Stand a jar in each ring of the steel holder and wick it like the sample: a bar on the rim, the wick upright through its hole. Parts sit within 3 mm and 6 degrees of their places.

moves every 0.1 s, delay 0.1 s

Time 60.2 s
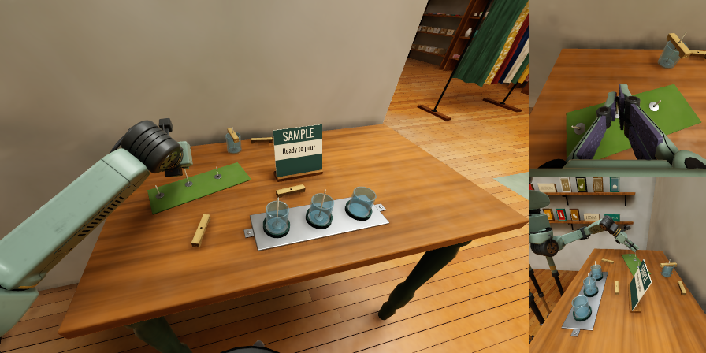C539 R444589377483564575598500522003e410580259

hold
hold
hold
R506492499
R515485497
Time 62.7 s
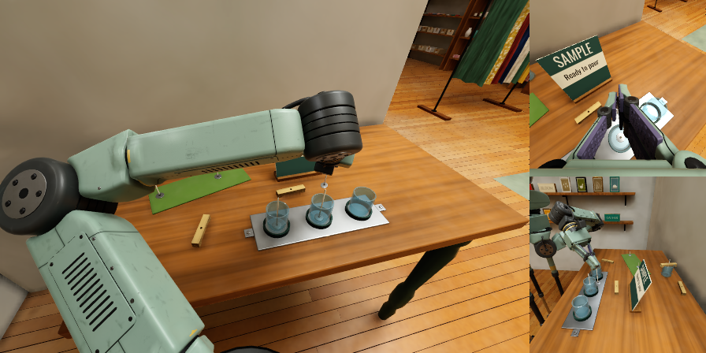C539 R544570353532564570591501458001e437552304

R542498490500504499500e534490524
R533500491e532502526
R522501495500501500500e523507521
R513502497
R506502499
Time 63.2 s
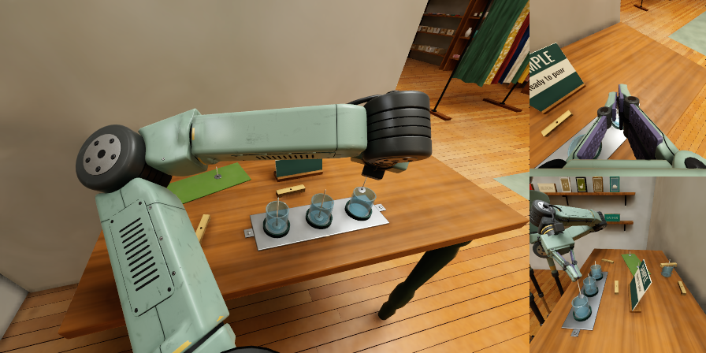C539 R563569349537564567588500452001e453548317

R502503499
R501502500
hold
R500500500
hold
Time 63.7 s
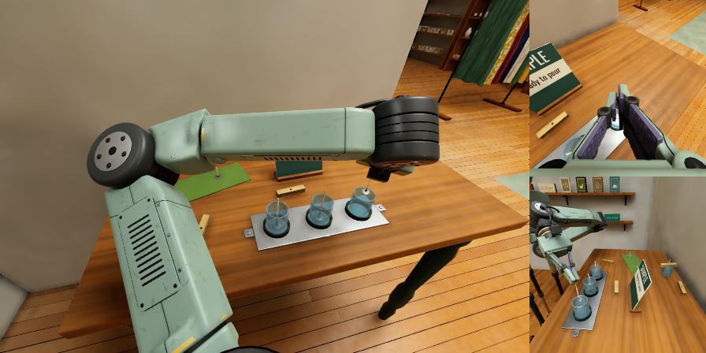C539 R566570348537564567587500451001e455548318

R500501500
R500508500
R500517500
R500527501
R500533501
R500530500
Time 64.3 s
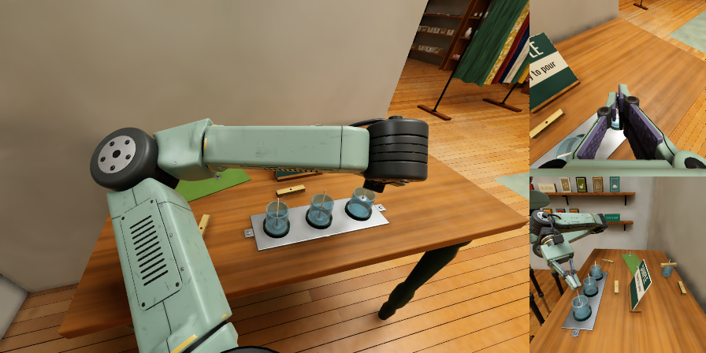C539 R566578348537564567587500451001e454551319

R500522499
R500514499
R500508500
R500503500
R500501500
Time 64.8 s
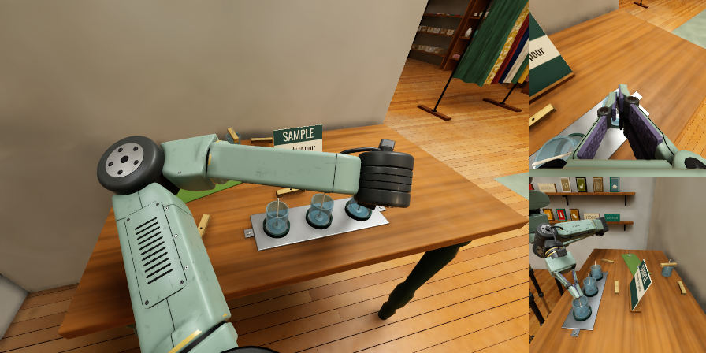C539 R566587348537564567587500451001e454555320

hold
hold
R500500500500500500520
hold
hold
hold
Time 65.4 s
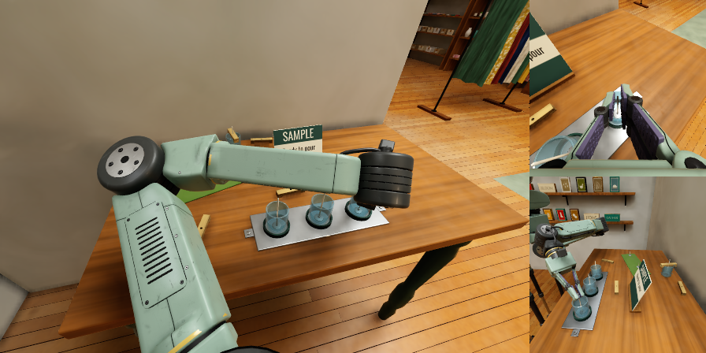C539 R566587348537564567587500451013e454555320

hold
hold
hold
hold
R499489501
R497476504
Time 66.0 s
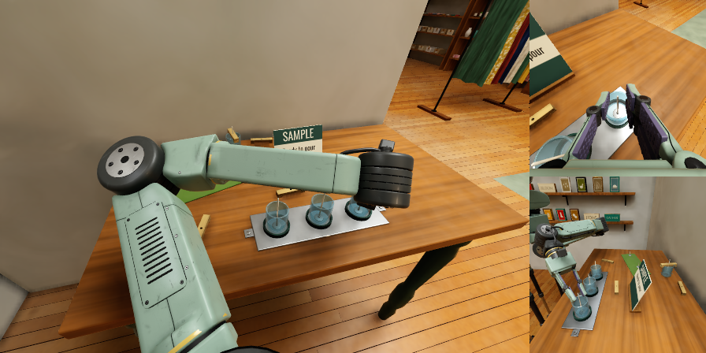C539 R566587348537564567587500451026e454555320

R492464512
R486460521499499500540
R478464530499497500540
R473472537499496501540
R470480542498495501540
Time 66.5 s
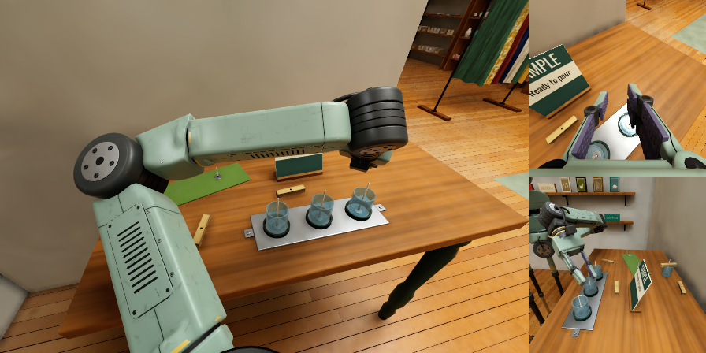C539 R558569358535565567589500454035e450551316

R469486544497493501540
R468491545497492501540
R467494546497492502540
R468495544498492501538
R468495544498492501500
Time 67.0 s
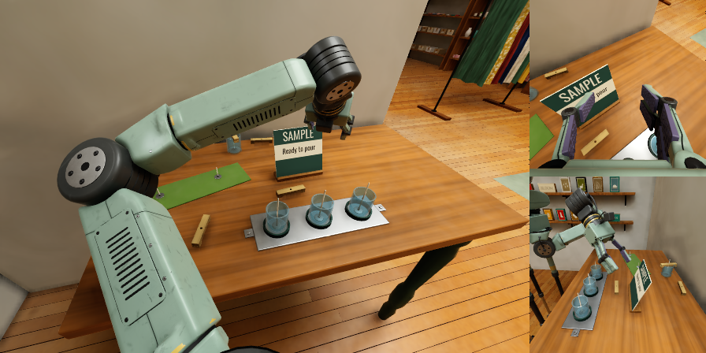C539 R544564379527569567593500463074e446552313

R468495545497492501500
R468495545497492501500e508500506
R468495545497492501500e510499507
R467495545497492501500e513498509
R468495545497492501500e516497510
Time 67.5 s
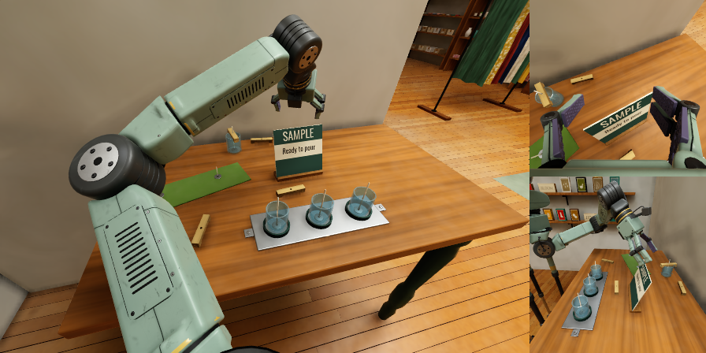C539 R525561405515574565598499478103e449552315

R469496544498492501500
R469503545498491501500
R471512543498492501500
R474524539497492501500
R477534535497492501500
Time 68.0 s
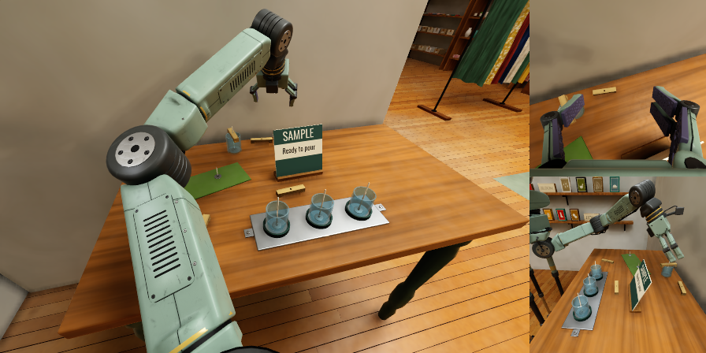C539 R509563428505578562600500492103e458551321

R482543529497492500500
R487548522498493500500
R492552516499494500500
R495552512499496500500
R497546508499497500500
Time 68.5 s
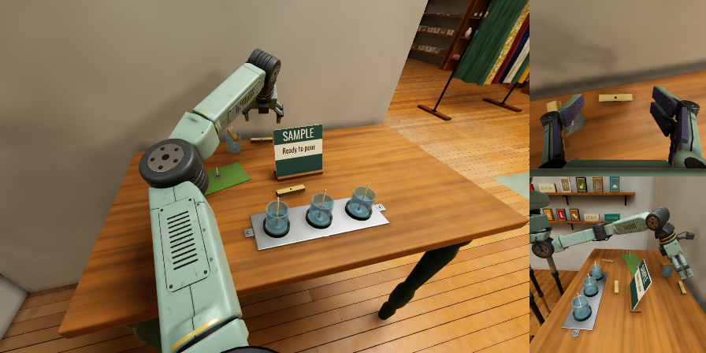C539 R501586440498582558600500504103e464560327

R499536504
R500525502
R500515501
R500508501
R500504500
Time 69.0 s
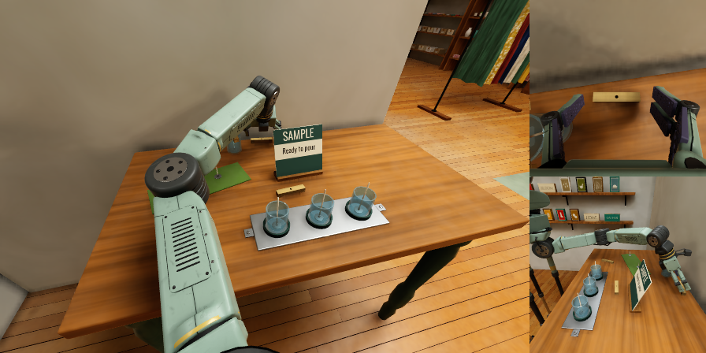C539 R501601442497582557600500506103e462568328

R500502500
hold
hold
R499506504500500500496
R498512508500500500493
R499515510
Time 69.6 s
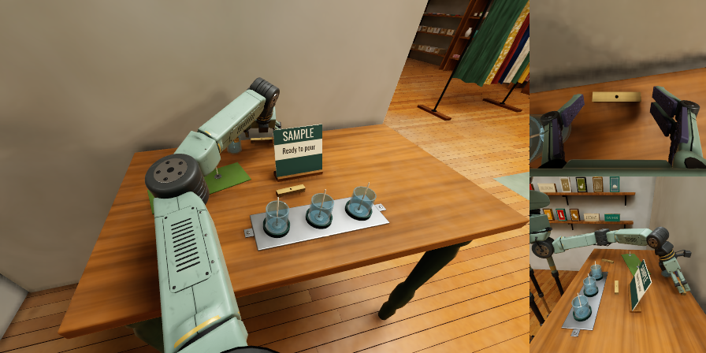C539 R501602442497582557600500506103e463569328

R500511508
hold
hold
R500500500
R500500500500499500485
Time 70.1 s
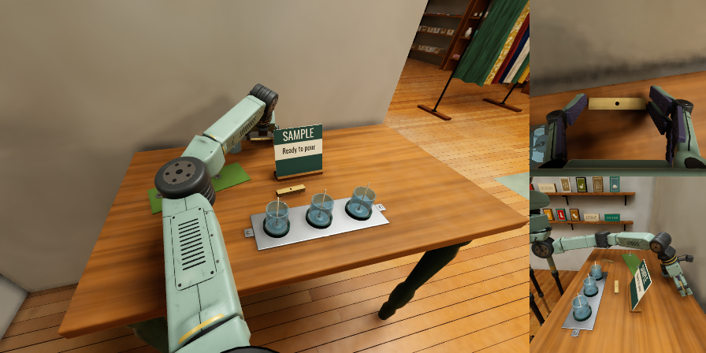C539 R500607446497582557600500506096e465571330

hold
R500500500
hold
hold
hold
R500489500
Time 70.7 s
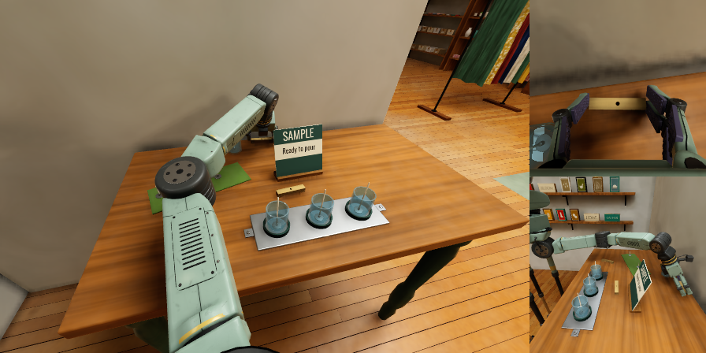C539 R500607446496582557600500507087e465571330

R500476499500500500504
R501459496
R501449493
R501447487
R502449481500499501500
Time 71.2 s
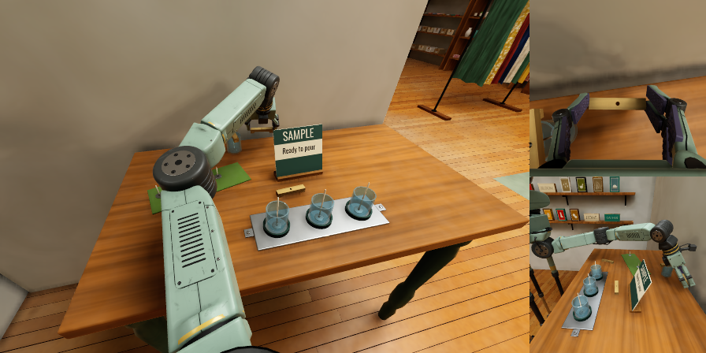C539 R500592444496582557600500507087e467564329

R502452473500498500500
R503459466500497500500e485481488
R503469458499497500500
R505477452499498500500
R505486448499498500500
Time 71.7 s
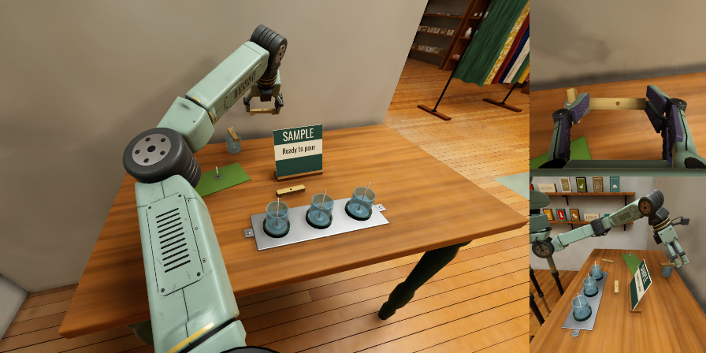C539 R501571432494581558599500510087e460553323

R505493447499497500500
R505497444
R506498443499498500500
R505498444499497500500
R505499445498497499500
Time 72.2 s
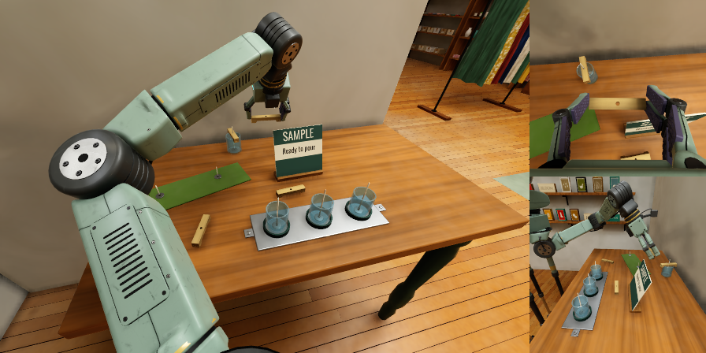C539 R504565401491581558599500514087e446548311

R505498445498498499500
R505498445499498500500e486496483
R506498444499497500500e488496484
R506499443499497500500e490495484
R505501445498497500500
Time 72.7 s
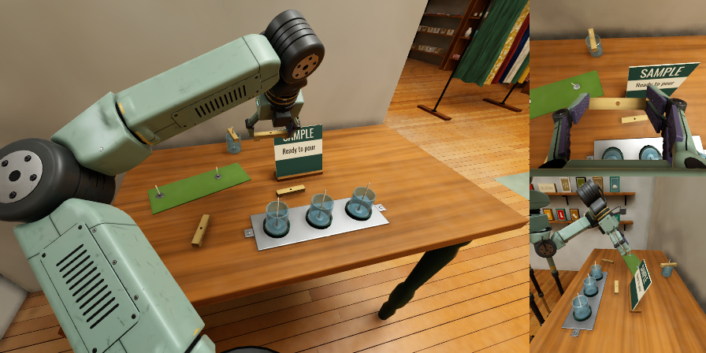C539 R507563372489581558598500518087e437545301

R506505446
R506512448499498500500
R505519450499498500500
R504525462
R503529474e493509499
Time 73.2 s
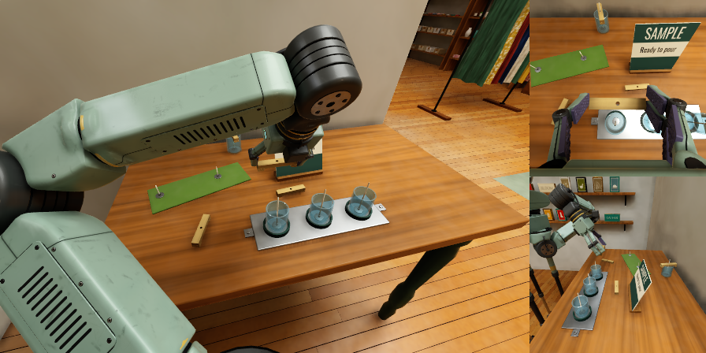C539 R510567345487581557598500522087e433542293

R502525487e495510502
R501519494e497508502
R500512497e498505501
R500508499
R500505500
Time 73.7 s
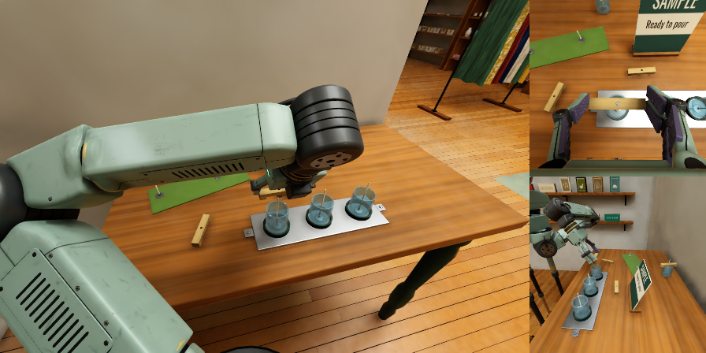C539 R510578338487582556597500522087e430546293

R500503500
hold
R500501500
hold
hold
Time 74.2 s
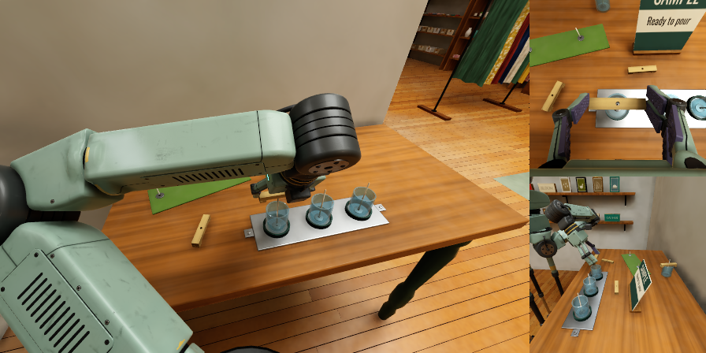C539 R510580338487582556597500522087e430547293

hold
R500502500
R500504499
R499506499
R499506500
R500506501500499500500
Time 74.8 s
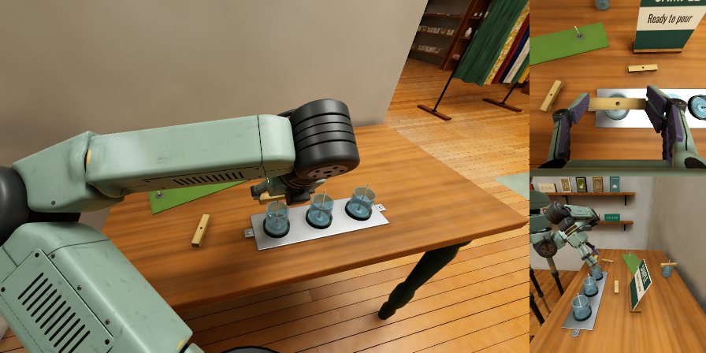C539 R510581337487582556597500522087e430547293

R501505500
R501505500
R500506500
R500506500
R500506500
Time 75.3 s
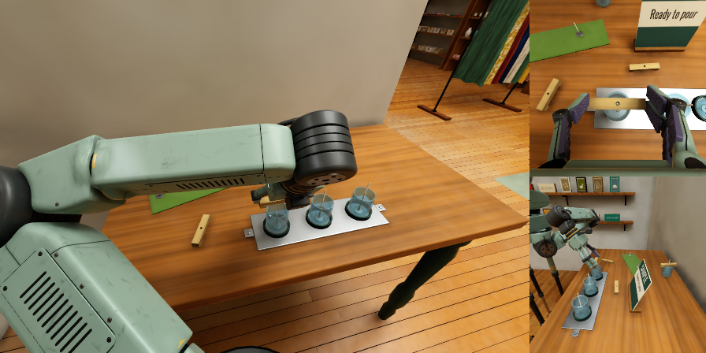C539 R510584338486582556597500523087e430548294

R500505500
R499505500
R499506500
R500506500
R500506499
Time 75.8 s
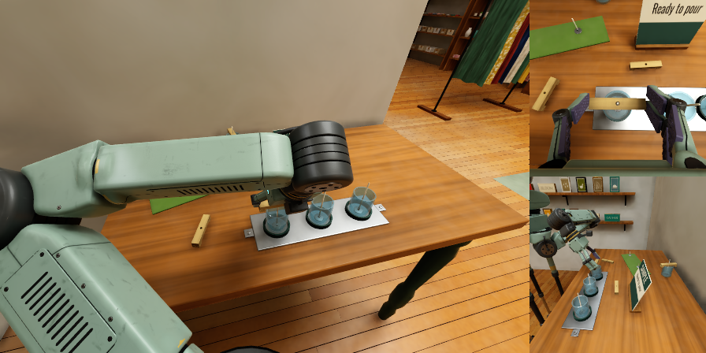C539 R510587338486582556597500523087e429549294

R500506499
R500506500
R500505501
hold
hold
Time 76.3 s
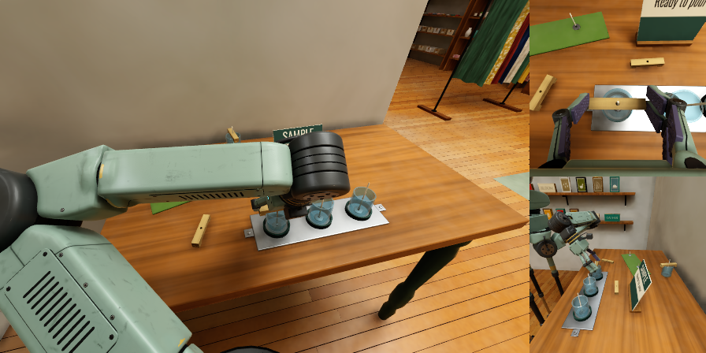C539 R510590337486582556597500523087e429550294

hold
R500500500500500500510
hold
hold
hold
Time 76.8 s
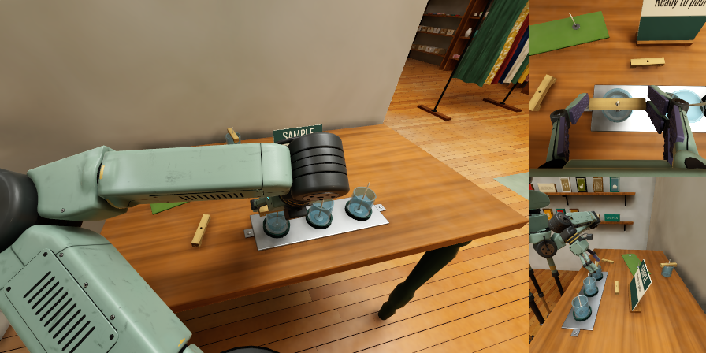C539 R510590338486582556597500523094e429550294

hold
hold
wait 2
R499490499
R497478499
R489470499501496500500
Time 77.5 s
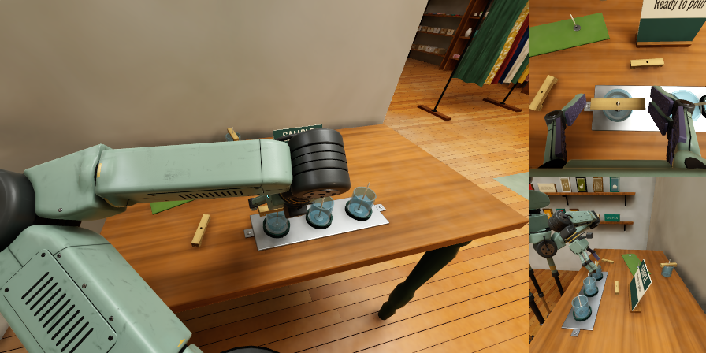C539 R510589337486582556597500523097e429549294

R481471499501490500505
R477480499502486501500e498489488
R476492498503483501500
R477501498503481501500
R478505498502481502500
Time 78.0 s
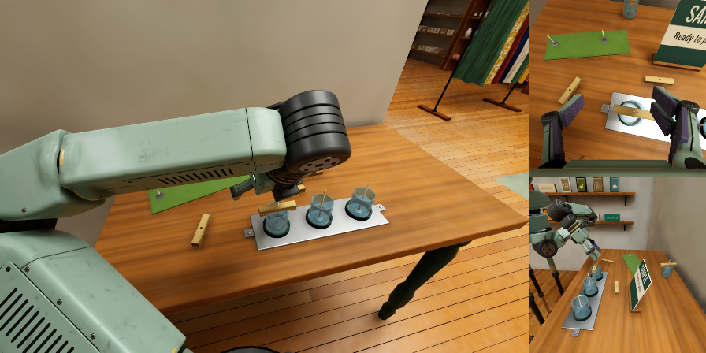C539 R500578337474580554590499543102e428544288

R479507498502482502500
R479509498502481502500
R480510498502481502500
R482510498502482502500
R481511498502482502500
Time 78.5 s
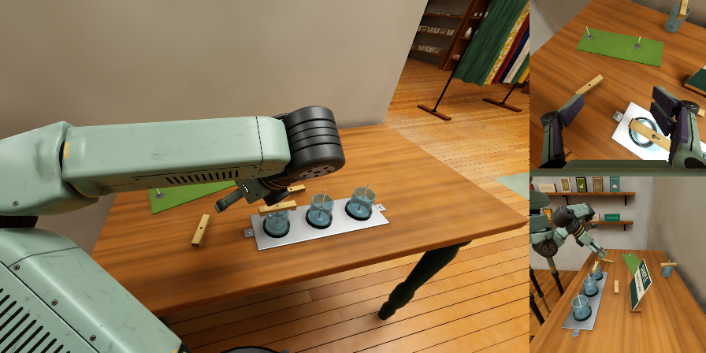C539 R489582336455577545570500571102e429538284

R481511498501482502500
R481512498501481502500e506495504
R483512498501482502500
R483512498501482503500
R483512498501482503500
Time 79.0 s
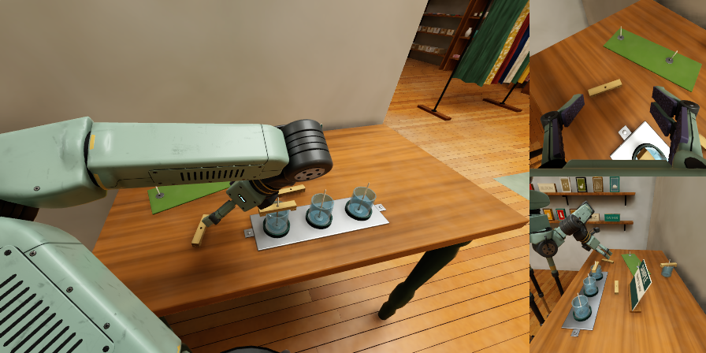C539 R479588335440574529543500590102e432535285

R483514498501482503500
R483516498501482502500
R484519498501485502500
R485520499500490501500
R489517500500495501500
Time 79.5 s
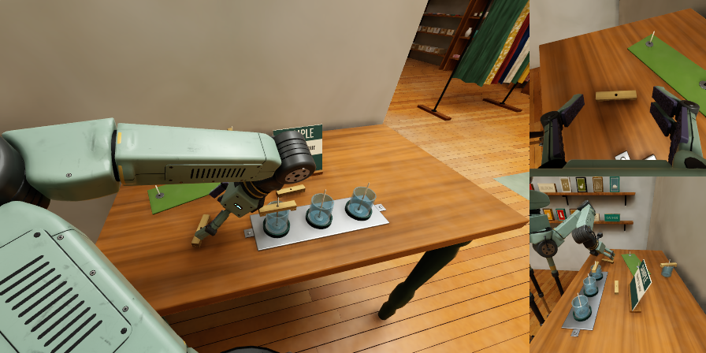C539 R470597334430571510515500599102e435533287

R493512500500498500500
R497506500
R498503500
R500502500
R500501500
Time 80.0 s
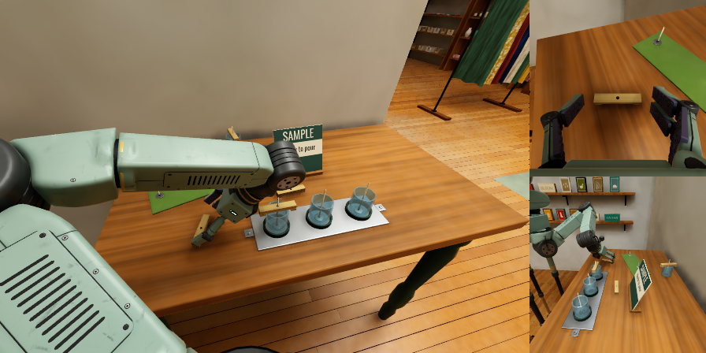C539 R468601334430571508512500599102e433535288

hold
hold
R496506501500500500496
R491512501500499500493
R490513501
R492510500
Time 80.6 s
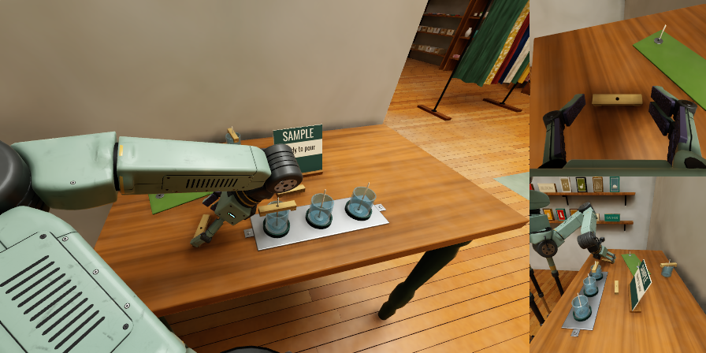C539 R466604334430571508511500599097e432537288

R496505500
hold
hold
R500500500500501500485
hold
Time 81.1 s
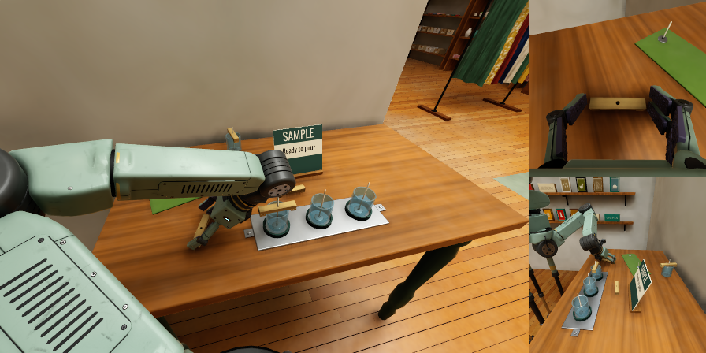C539 R464606334430571507511500599095e431538287

R500501500500500500500
hold
hold
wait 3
R502490501500500500504e500499499
R505478502500501500500
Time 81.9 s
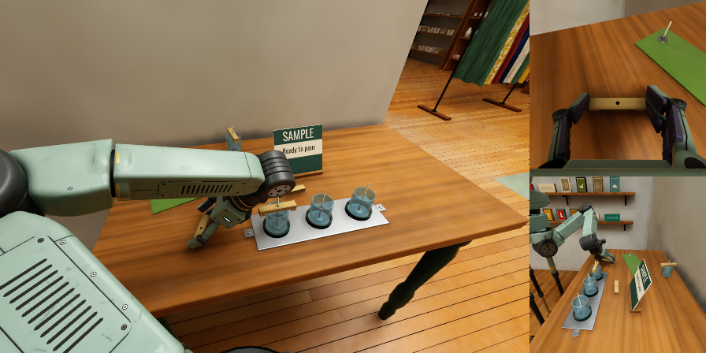C539 R464606334430571508511500599087e431538287

R514467507500505500500
R524464512500510500500
R531470514500514500500
R532480514500517501500
R531487514500518501500
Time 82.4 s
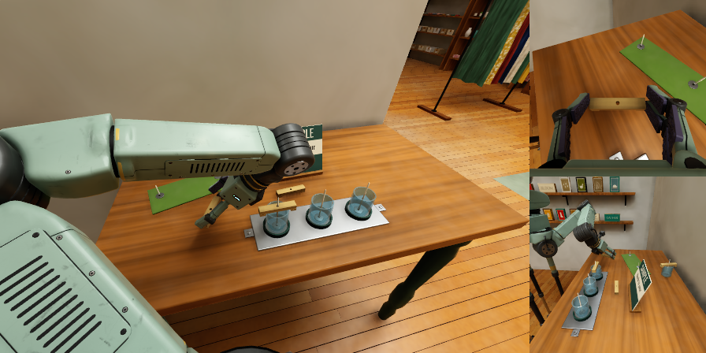C539 R471593338431571515521500598087e435532288

R532490514500519500500
R531491512500519499500
R532491511500520499500
R533491510500519500500e506501510
R533491508501519500500e507503511
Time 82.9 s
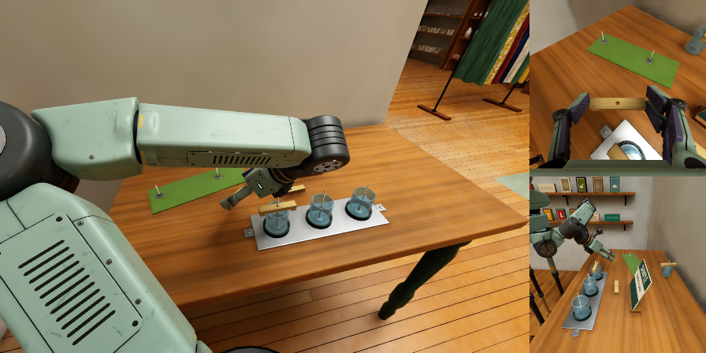C539 R489586345441571538555500584087e441530293

R533492506501519500500
R534492505500519500500
R535492503500519500500
R534493501500518500500
R535493499500519499500e504515518
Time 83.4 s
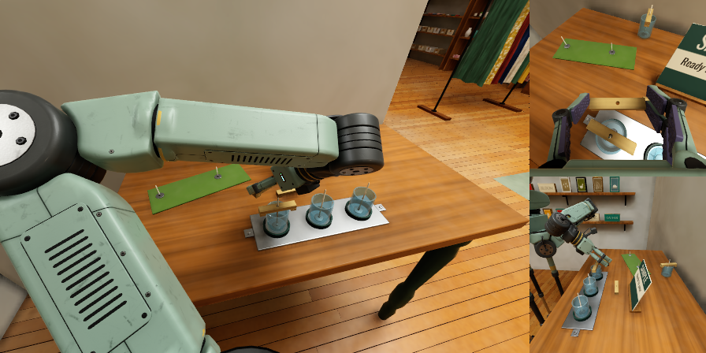C539 R507582348457570556579500561087e445531298

R535493498500519499500e504521522
R537494496500519500500e508514519
R537494494500518500500
R537495493500514500500
R533498493500509500500
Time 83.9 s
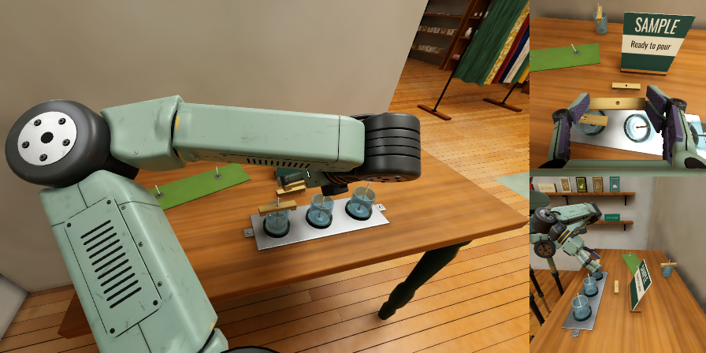C539 R526578346478570567595500531087e449536306

R525500495500505500500
R517501496
R510503498500501499500
R506504499
R503503500
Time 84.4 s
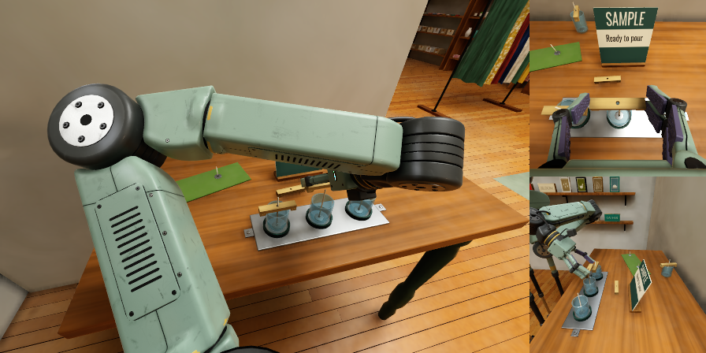C539 R538578343484571569597500522087e458533311

R501502500
hold
hold
hold
R500501499
R500503499
